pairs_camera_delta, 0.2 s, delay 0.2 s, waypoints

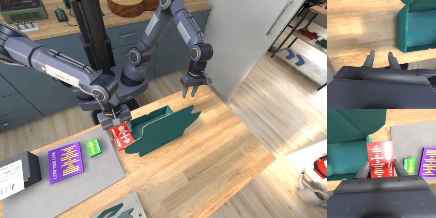R -177 100 626, 4 75 66, -86 37 -36, 69. L 127 -72 767, -12 70 71, -93 16 -32, 40. Base. Camera 714, 10 -56 -82

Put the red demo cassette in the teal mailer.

R: position x=+49 y=-16 z=+17 rotation rx=+0.1 ry=-0.1 rz=-0.4 grip=-9 | L: position x=+0 y=+0 z=+1 | base forward=+0 left=+0 turn_left=+0.0
